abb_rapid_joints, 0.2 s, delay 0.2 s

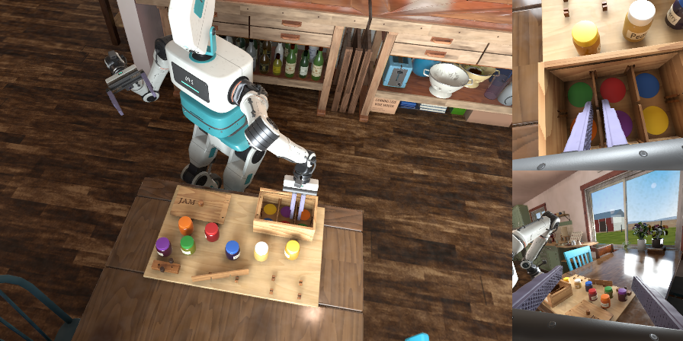R joints 10 24 18 144 -80 77 -6, 337 -89 376, 31 95 -7, 92 -31 -25, 128. L joints 123 39 112 131 118 60 -149, 148 563 57, 34 21 -91, 53 -85 0, 18. Torso joints 340. Base. Camera 849 941 1325, -47 -40 -79, -67 75 2
T_ROB_R: MoveAbsJ [10.0,24.2,18.0,143.8,-79.9,77.2,-6.2], vmax, fine, tool0;
T_ROB_R: g_MoveTo 128.0;
T_ROB_L: MoveAbsJ [122.9,39.0,112.4,131.2,117.5,60.1,-148.9], vmax, fine, tool0;
T_ROB_L: g_MoveTo 17.9;
Set_torso [339.8];
Set_base [0.0,0.0,0.0];

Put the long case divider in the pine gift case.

T_ROB_R: MoveAbsJ [9.8,24.1,18.0,143.7,-79.9,77.3,-6.5], vmax, fine, tool0;
T_ROB_L: MoveAbsJ [127.1,30.7,104.0,134.0,108.3,61.8,-142.0], vmax, fine, tool0;
Set_torso [340.9];
Set_base [0.1,0.0,0.0];
